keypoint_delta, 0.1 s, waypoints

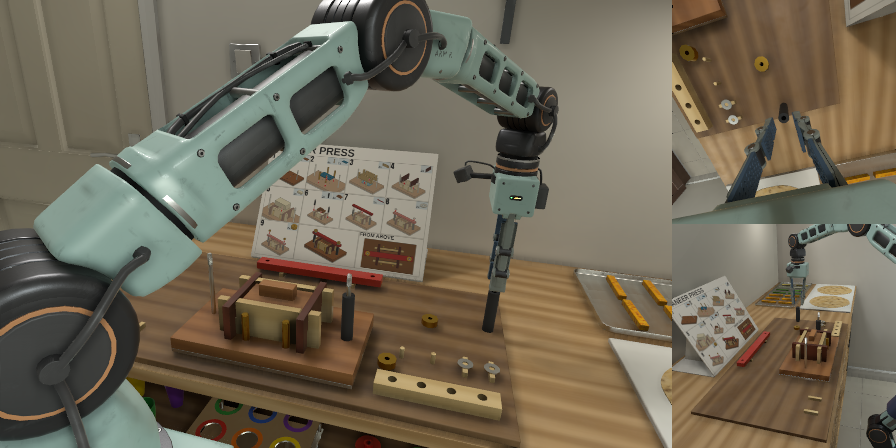R 292 340 681, 0 100 0, 25 0 97, 32. Base. Camera 466, 1 35 94, 100 -3 0

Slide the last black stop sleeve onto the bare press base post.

R500533500498500499498500499 B500500500
